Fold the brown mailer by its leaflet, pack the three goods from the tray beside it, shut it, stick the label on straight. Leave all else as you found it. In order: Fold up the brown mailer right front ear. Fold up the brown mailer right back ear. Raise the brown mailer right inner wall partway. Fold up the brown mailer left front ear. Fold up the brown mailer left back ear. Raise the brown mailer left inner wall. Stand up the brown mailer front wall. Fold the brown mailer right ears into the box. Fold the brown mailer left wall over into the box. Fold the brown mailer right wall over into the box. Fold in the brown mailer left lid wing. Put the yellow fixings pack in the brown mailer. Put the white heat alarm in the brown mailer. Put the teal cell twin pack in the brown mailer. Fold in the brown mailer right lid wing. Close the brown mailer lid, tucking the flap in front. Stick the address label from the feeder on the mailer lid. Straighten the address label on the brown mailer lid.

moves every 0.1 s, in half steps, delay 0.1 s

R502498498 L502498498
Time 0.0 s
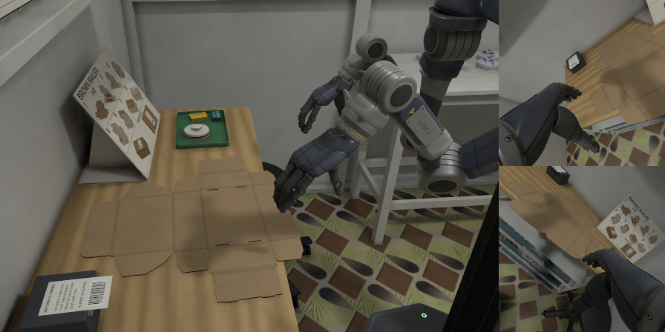C532 R552633519500600500403500475096t515488623i521606624m504606625r487607622l472604602e622643530 L528615414500600500597500525096t515512623i521394624m504394625r487393622l472396602e601619443

B503497499
B512490496
B523482493
B532474490
B539467488
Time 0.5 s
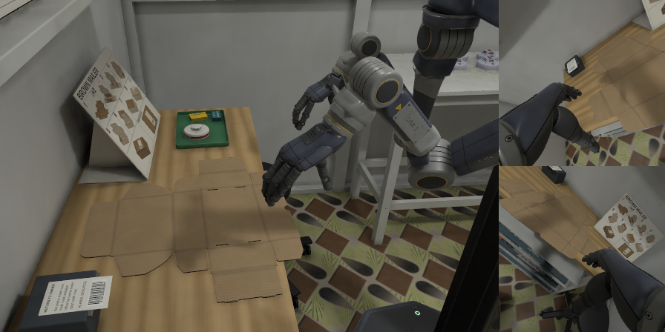C532 R546632523500600500403500477096t515488623i521606624m504606625r487607622l472604602e617642534 L520615419500600500597500523096t515512623i521394624m504394625r487393622l472396602e594619446

B544463487
B544463486
B541466487
B535471489
B527478492
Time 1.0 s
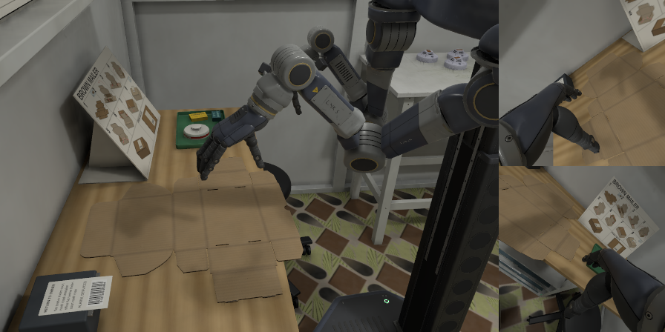C532 R520633544501600500402501482096t515488623i521606624m504606625r487607622l472604602e593642549 L489615440500600500598500518096t515512623i521394624m504394625r487393622l472396602e566619463

B517486495
hold
L509498495
hold
hold
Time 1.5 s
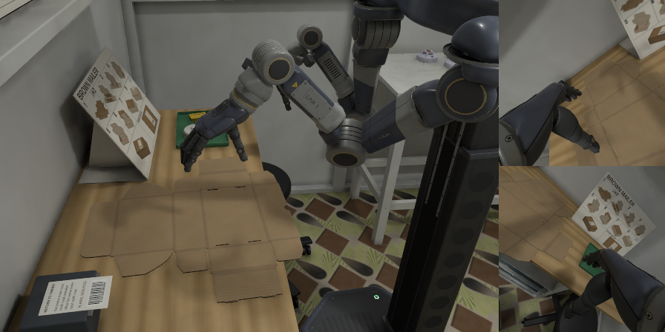C532 R515633548500600500401500483096t515488623i521606624m504606625r487607622l472604602e585643554 L483615445500600500599500517096t515512623i521394624m504394625r487393622l472396602e557619469

hold
hold
hold
hold
hold
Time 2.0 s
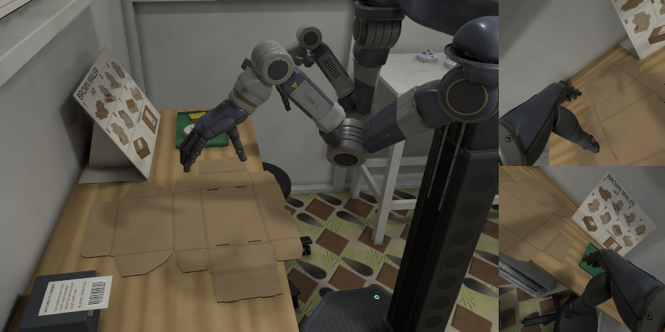C532 R514633548500600500401500483096t515488623i521606624m504606625r487607622l472604602e585642554 L482615445500600500599500517096t515512623i521394624m504394625r487393622l472396602e557619469

hold
hold
R500510500e500510502 L500510500e498510500
R502524498e500526502 L502524498e498526500
R502538498e501538496 L502538498e500538500
